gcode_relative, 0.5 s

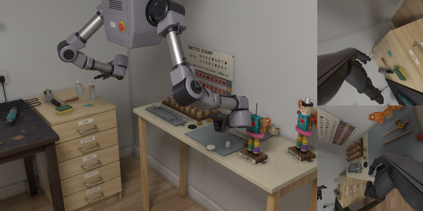R 241 -252 948, -40 91 -7, 72 27 -65, 7, tips 15 31 109, 22 62 110, 5 43 74, -11 40 66, -27 38 59. L 22 486 1013, -69 59 -42, -71 -66 24, 96, tips 15 12 123, 26 -105 124, 5 -106 125, -16 -106 122, -40 -102 103. Base. Camera -816 -1447 1643, 50 78 -37, 83 -55 -3

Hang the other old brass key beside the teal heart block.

T1 G91 G1 X0.0 Y0.0 Z0.0 A0.0 B0.0 C0.0 S7.5
M100 (base) -2.0 8.5 1.0
